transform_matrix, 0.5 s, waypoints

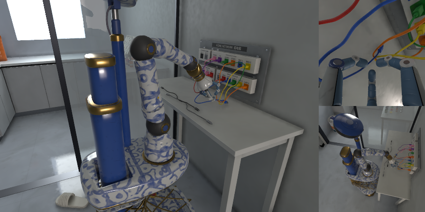R 438 92 60, 61 -8 -78, 28 -91 32, 22, tips 0 -19 132, 17 9 133, -16 10 133. Base. Camera -255 -726 443, 37 84 -39, 91 -41 -1
matrix: 0.737 0.281 0.615 0.438 0.414 -0.907 -0.082 0.092 0.534 0.315 -0.784 0.060; gripper: 0.022; thumb: 0.000 -0.019 0.132; index: 0.017 0.009 0.133; middle: -0.016 0.010 0.133
base: 0.000 0.000 0.000

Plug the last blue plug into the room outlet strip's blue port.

matrix: 0.733 0.289 0.616 0.450 0.420 -0.904 -0.077 0.090 0.534 0.315 -0.784 0.042; gripper: 0.023; middle: -0.017 0.010 0.133
